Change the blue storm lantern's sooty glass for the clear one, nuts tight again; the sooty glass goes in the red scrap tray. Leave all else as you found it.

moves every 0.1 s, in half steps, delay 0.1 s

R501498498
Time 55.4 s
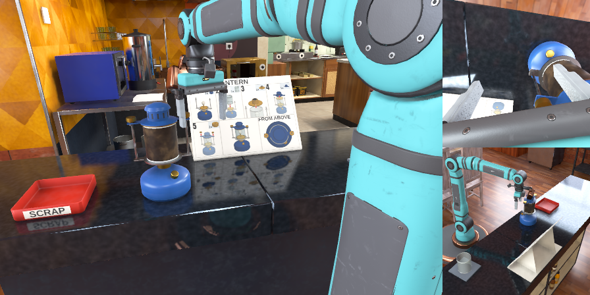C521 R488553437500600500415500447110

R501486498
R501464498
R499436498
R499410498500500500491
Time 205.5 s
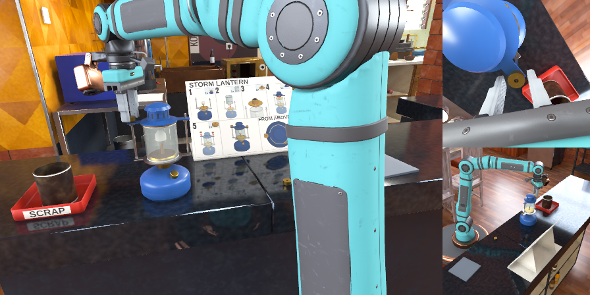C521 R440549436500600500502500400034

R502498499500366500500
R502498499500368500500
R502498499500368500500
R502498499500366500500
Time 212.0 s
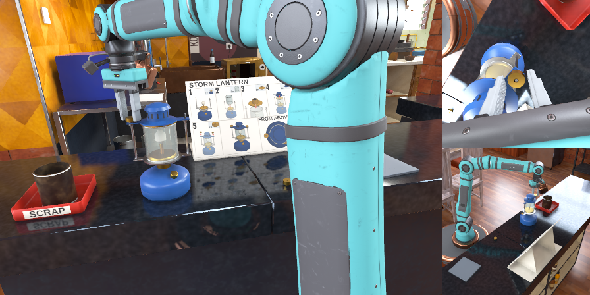C521 R440549436500600500404500527034

R502498499500366500500
R502498499500366500500
R502498499500366500500
R502498499501374502500
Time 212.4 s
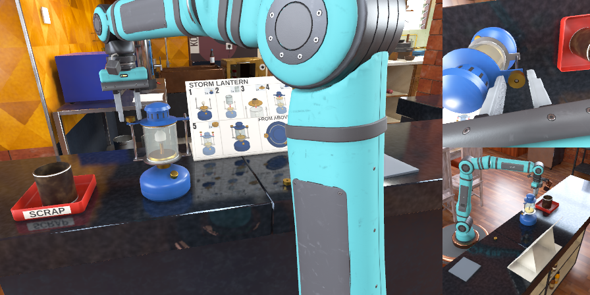C521 R440549437501600500413500451034

R501496498501410502500
hold
R501496498500484500500
R502498499500498500466
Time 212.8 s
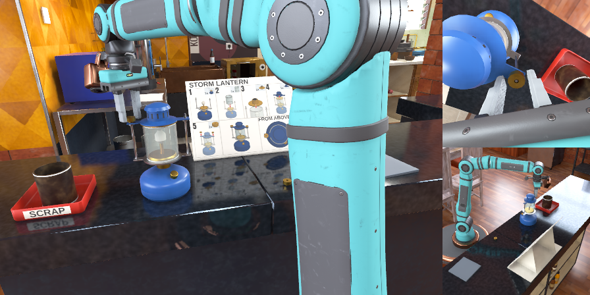C521 R440549436500600500438500421034

hold
hold
hold
R502498499500506500500
R502498499500542500500
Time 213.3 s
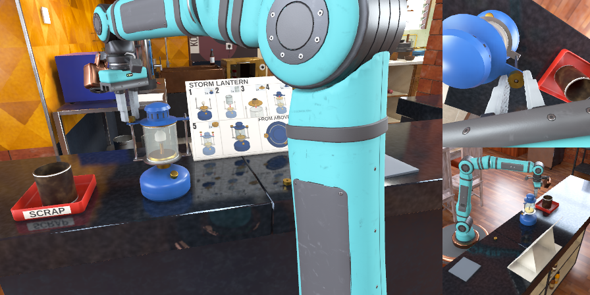C521 R440549436500600500438500421023

R502498499500582500500
R502498499500614500500
R502498499500624500500
R502498499500626500500
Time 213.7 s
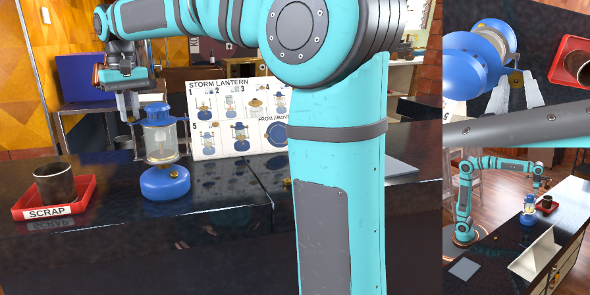C521 R440549436500600500410500457023

R502498499500628500500
R502498499500628500500
R502498499500628500500
R502498499500628500500
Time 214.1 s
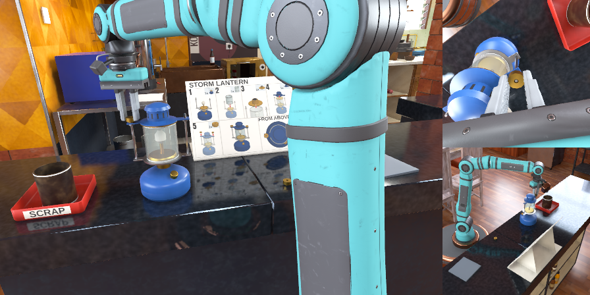C521 R440549436500600500405500530023

R502498499500628500500
R502498499500628500500
R502498499500620500500
R502498499500586500500
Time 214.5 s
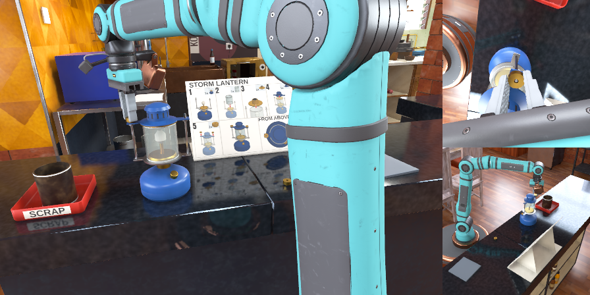C521 R440549436500600500451500587023

hold
hold
R504498499499506498500
hold
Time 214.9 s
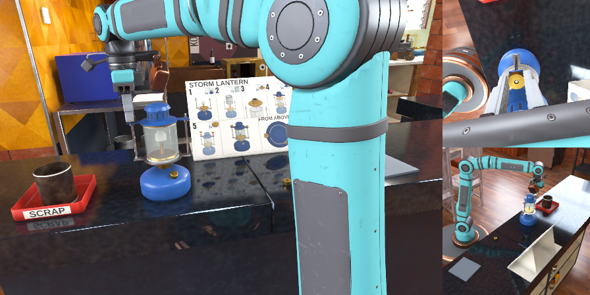C521 R440549437500600501477499597024

hold
hold
R503498497500510500500
R503498497500518500500
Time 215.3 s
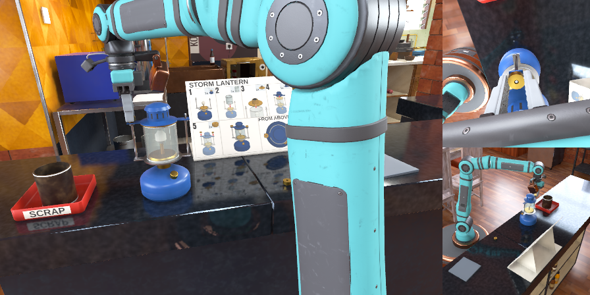C521 R440549437500600500479500598024

hold
hold
R504498499498502501500
hold
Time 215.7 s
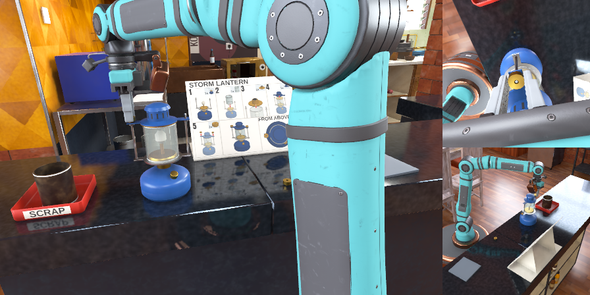C521 R440549436500600500486500599024

hold
hold
R504498499499510498500
R504498499499518498500
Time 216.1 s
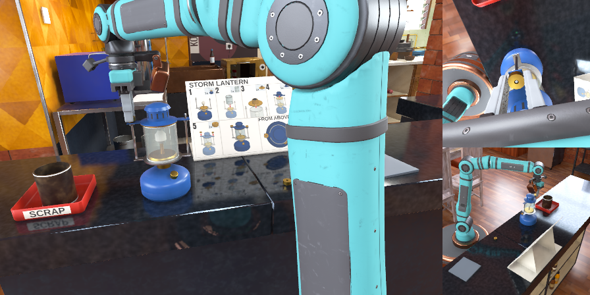C521 R440549436500600500487500599024

hold
R504498499500510500500
hold
R504498499500500500500
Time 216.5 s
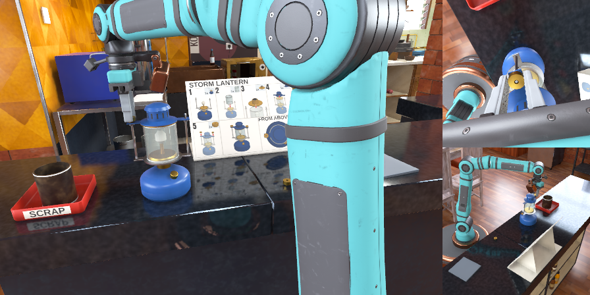C521 R440549437500600500495500600024

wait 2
R504498499500518500500
R504498499500534500500
R504498499500534500500
hold
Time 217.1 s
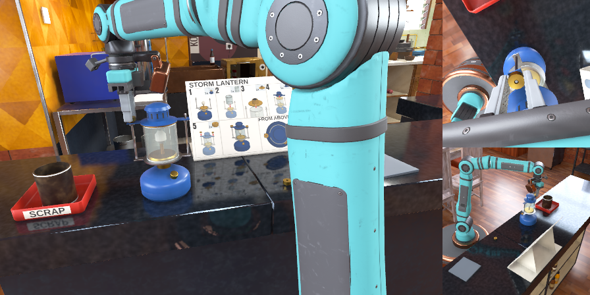C521 R440549437500600500507500600024

hold
hold
hold
R504498499500520500500
R504498499500536500500
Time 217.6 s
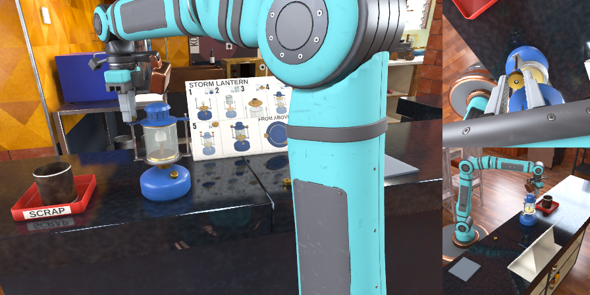C521 R440549437500600500512500599024

R504498499500534500500
R503498497499520498500
hold
hold
